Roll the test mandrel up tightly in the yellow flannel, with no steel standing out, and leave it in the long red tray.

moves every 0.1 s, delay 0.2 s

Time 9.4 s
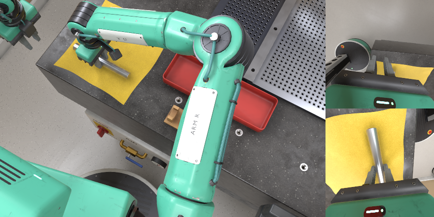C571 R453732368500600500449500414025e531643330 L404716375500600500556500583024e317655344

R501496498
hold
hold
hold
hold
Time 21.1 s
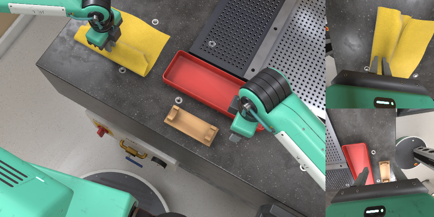C571 R552697305499600501456501410070e603657225 L461728381500600500550500587012e370658370

R540484467 L499485499
R529488476 L493487491
R517492485 L490494486
R510494491 L489500484
R509495492 L489500484e492496498
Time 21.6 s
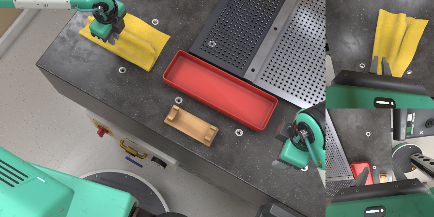C571 R571690290499600501456501410070e601673210 L461724381500600500550500587012e368656369

R510495492e497500492 L489500483e496496498
R510495491e497495489 L491501484e497499499
R511494489e496492486 L495508492e497502500
R512494489e495494486 L499513501e503508501
R508495493e497496492 L504508509
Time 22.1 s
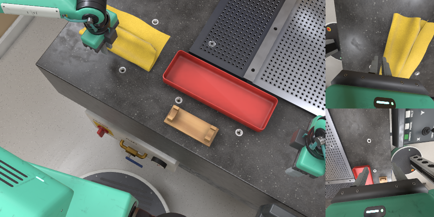C571 R577688286500600500456500410070e599673204 L457725374500600500550500586012e365655369

L508501513
L510498518
L511499520
L512499522
L513499522
